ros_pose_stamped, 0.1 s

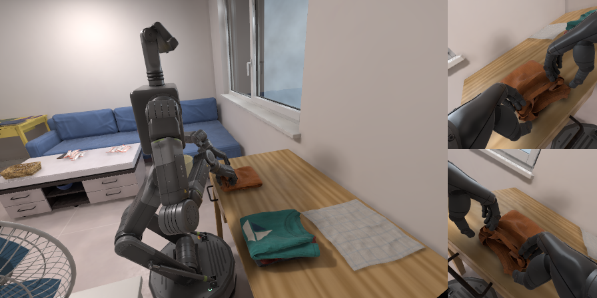R 236 -51 810, -1 24 -97, 98 19 4, 34, tips 15 22 124, 21 71 125, 4 71 126, -13 72 122, -27 73 109. L 241 78 810, -3 -24 -97, -96 29 -4, 33, tips 15 -23 124, 21 -71 125, 4 -71 125, -12 -71 122, -28 -73 109. Base. Camera 61 -916 1362, 19 90 -39, 97 -23 -7
right_pose: {position: {x: 0.2356, y: -0.0509, z: 0.8101}, orientation: {x: -0.631, y: -0.767, z: -0.091, w: 0.079}}
right_gripper: {position: 0.0336}
right_thumb: {thumb_x: 0.0150, thumb_y: 0.0222, thumb_z: 0.1244}
right_index: {index_x: 0.0212, index_y: 0.0706, index_z: 0.1253}
right_middle: {middle_x: 0.0037, middle_y: 0.0709, middle_z: 0.1258}
right_ring: {ring_x: -0.0125, ring_y: 0.0715, ring_z: 0.1216}
right_little: {little_x: -0.0274, little_y: 0.0733, little_z: 0.1090}
left_pose: {position: {x: 0.2413, y: 0.0777, z: 0.8098}, orientation: {x: 0.590, y: -0.798, z: 0.087, w: 0.084}}
left_gripper: {position: 0.0332}
left_thumb: {thumb_x: 0.0150, thumb_y: -0.0225, thumb_z: 0.1242}
left_index: {index_x: 0.0208, index_y: -0.0708, index_z: 0.1249}
left_middle: {middle_x: 0.0041, middle_y: -0.0707, middle_z: 0.1251}
left_ring: {ring_x: -0.0123, ring_y: -0.0711, ring_z: 0.1215}
left_little: {little_x: -0.0277, little_y: -0.0732, little_z: 0.1091}
base: {forward: 0.0000, left: 0.0000, turn_left: 0.000}

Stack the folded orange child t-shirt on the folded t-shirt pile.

right_pose: {position: {x: 0.2350, y: -0.0510, z: 0.8169}, orientation: {x: -0.632, y: -0.766, z: -0.085, w: 0.087}}
right_gripper: {position: 0.0335}
right_thumb: {thumb_x: 0.0155, thumb_y: 0.0215, thumb_z: 0.1243}
right_index: {index_x: 0.0212, index_y: 0.0707, index_z: 0.1252}
right_middle: {middle_x: 0.0041, middle_y: 0.0716, middle_z: 0.1257}
right_ring: {ring_x: -0.0127, ring_y: 0.0719, ring_z: 0.1216}
right_little: {little_x: -0.0273, little_y: 0.0734, little_z: 0.1090}
left_pose: {position: {x: 0.2399, y: 0.0783, z: 0.8167}, orientation: {x: 0.591, y: -0.798, z: 0.081, w: 0.091}}
left_gripper: {position: 0.0338}
left_thumb: {thumb_x: 0.0149, thumb_y: -0.0227, thumb_z: 0.1241}
left_index: {index_x: 0.0209, index_y: -0.0708, index_z: 0.1248}
left_middle: {middle_x: 0.0043, middle_y: -0.0706, middle_z: 0.1250}
left_ring: {ring_x: -0.0123, ring_y: -0.0712, ring_z: 0.1215}
left_little: {little_x: -0.0277, little_y: -0.0730, little_z: 0.1090}
base: {forward: 0.0001, left: 0.0000, turn_left: 0.000}
